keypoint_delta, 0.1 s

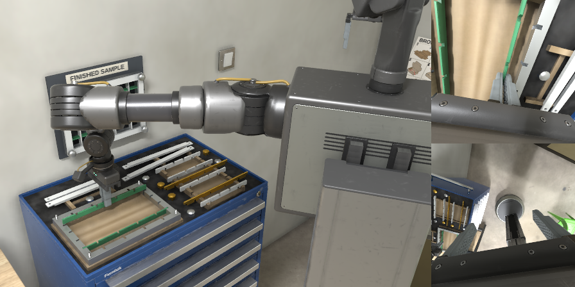R 436 353 1213, 0 100 0, 96 0 -26, 110. L -307 803 1069, 0 100 0, -66 0 75, 4. Base. Camera 850, 1 49 87, 100 -3 0

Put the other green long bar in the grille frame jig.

R500500500 L499504501504501495498500502 B500500500
